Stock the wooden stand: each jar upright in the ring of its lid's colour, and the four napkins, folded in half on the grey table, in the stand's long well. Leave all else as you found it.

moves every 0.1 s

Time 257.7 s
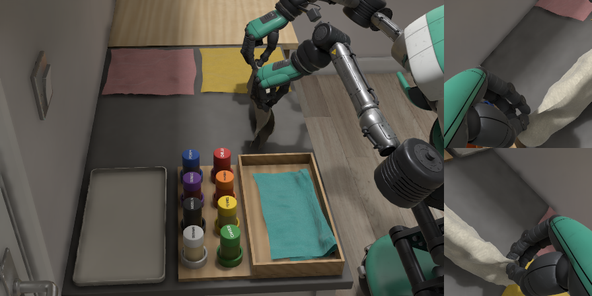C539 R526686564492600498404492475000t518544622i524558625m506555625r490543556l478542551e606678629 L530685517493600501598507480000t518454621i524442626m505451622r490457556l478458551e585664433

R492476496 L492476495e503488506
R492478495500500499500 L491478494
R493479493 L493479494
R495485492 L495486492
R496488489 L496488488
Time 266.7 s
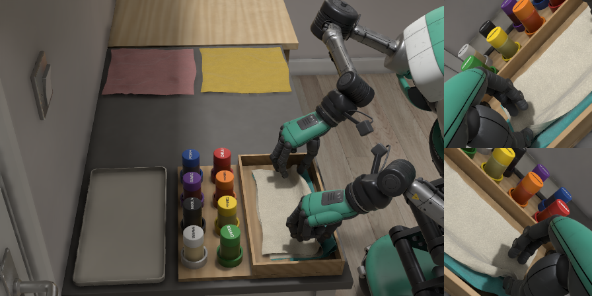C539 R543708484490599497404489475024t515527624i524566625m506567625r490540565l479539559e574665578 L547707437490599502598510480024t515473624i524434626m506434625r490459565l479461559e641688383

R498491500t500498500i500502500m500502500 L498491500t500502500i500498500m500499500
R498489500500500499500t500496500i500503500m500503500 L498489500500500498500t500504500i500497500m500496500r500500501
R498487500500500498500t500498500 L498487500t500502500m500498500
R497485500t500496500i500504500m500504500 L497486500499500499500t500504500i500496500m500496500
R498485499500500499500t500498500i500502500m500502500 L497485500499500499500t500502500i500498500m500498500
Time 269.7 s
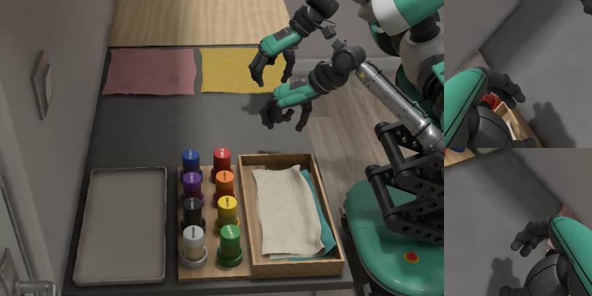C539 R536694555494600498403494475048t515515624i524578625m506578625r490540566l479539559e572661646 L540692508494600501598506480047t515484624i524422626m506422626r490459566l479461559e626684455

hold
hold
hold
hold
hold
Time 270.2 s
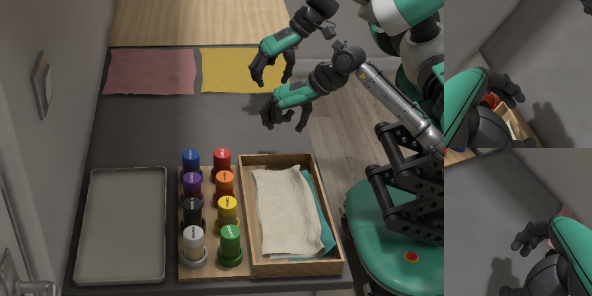C539 R536694555494600499403494475048t515515624i524578625m506578625r490540566l479539559e572660646 L540693508494600501598506480047t515484624i524422626m506422626r490459566l479461559e626684455

hold
hold
R499500504t500498500i500502500m500502500 L499500504t500503500i500498500m500498500
R498501509 L498501509
R497502517 L496502517
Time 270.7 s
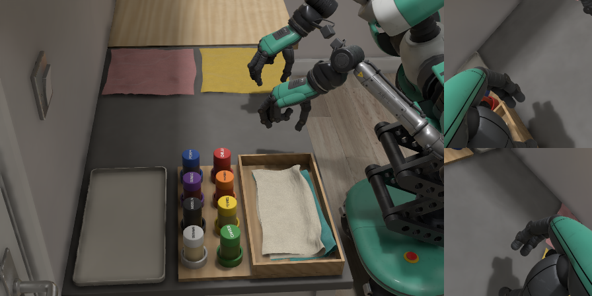C539 R535695557494600499403494475051t515514624i524580625m506580625r490540566l479539559e572661648 L539693510494600501598506480051t514486624i524420626m506420626r490459566l479461559e625684456

R495503525 L494503525
R492503535500500499500 L491504535
R490504542 L489505542500500499500
R490506545 L488506546
R490506547 L488506547e466490520
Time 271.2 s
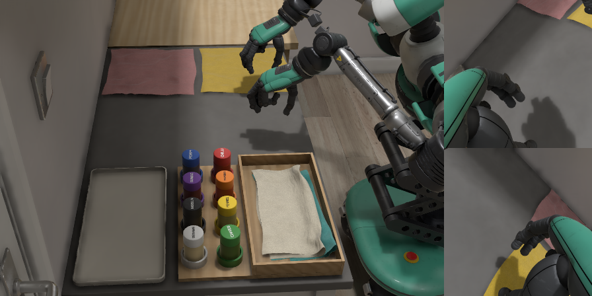C539 R531697578495600499403495475051t515514624i524580625m506580625r490540566l479539559e575666665 L533696531496600501598504480052t514487624i524420626m506420626r490459566l479461559e611681462

R490505547501500499500 L488505547e467490522
R490505547 L488505547500500500500e466491526
R489507547 L488507547e467493528
R489506547 L487506547e469493530
R490506547500500499500 L488506547500500500500e470492534
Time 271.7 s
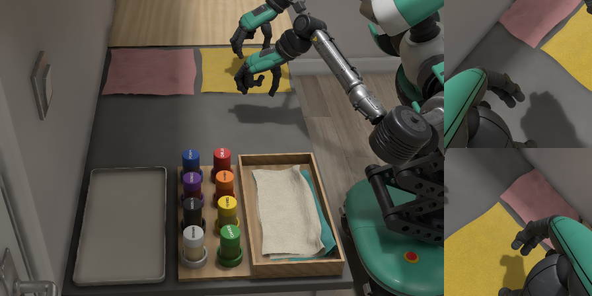C539 R525701603496600499403496475051t515514624i524580625m506580625r490540566l479539559e584673684 L527699556497600501598503480052t514487624i524420626m506420626r490459566l479461559e593677476

R490505547 L488505547
R490505547 L488505546
R490505546501500499500 L488506545500500500500
R491505541 L490506540
R492506534e517504513 L491506534
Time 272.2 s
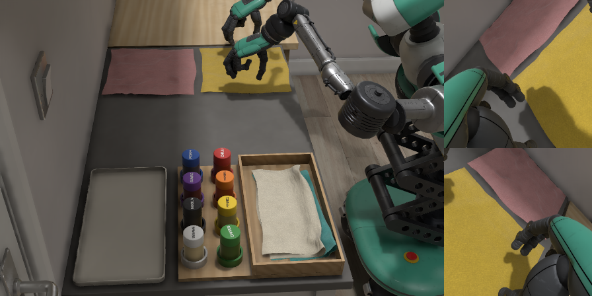C539 R519704626498600500403498475051t515514624i524580625m506580625r490540566l479539559e595679695 L520702579498600500598502480052t514487624i524420626m506420626r490459566l479461559e580675495

R495509525500500500500e514504510 L494509525
R497511518 L496512518
R498513509 L498513510
R499509503 L499509504e499500503
R500505500 L500505500500500500500
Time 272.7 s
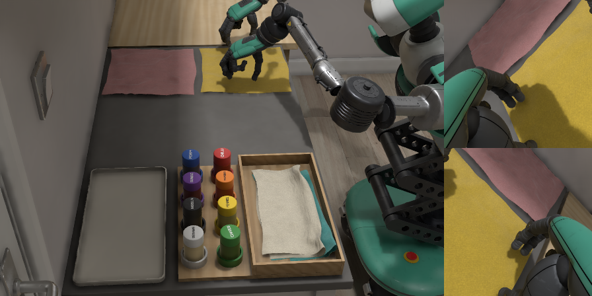C539 R518709633498600500403498475051t515514624i524580625m506580625r490540566l479539559e600682699 L519708586497600500598503480052t514487624i524420626m506420626r490459566l479461559e577676502

hold
hold
hold
R501500500 L501500500
R501501500 L501501500
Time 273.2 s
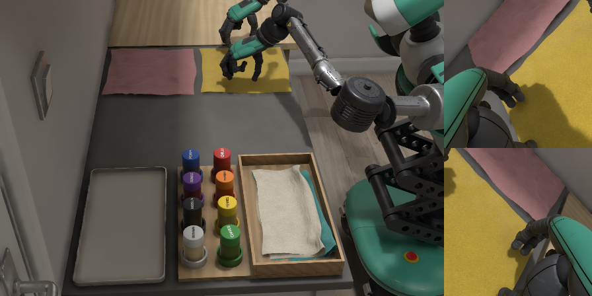C539 R518710633498600500403498475051t515514624i524580625m506580625r490540566l479539559e600682699 L519708586498600500598502480052t514487624i524420626m506420626r490459566l479461559e577676502

R501505500 L501505500
R501508500 L501508500
R501509500 L501509499
R501508500 L501509499
R501507500 L501507500
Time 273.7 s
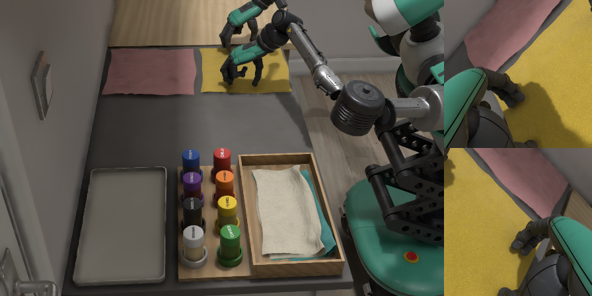C539 R518713633498600500403498475051t515514624i524580625m506580625r490540566l479539559e601683700 L519712585498600500598502480052t514487624i524420626m506420626r490459566l479461559e577678501

R501506500 L501505500
R500504500 L500504500
R500504500 L500504500
R500503500 L500503500
R501503500 L501502500
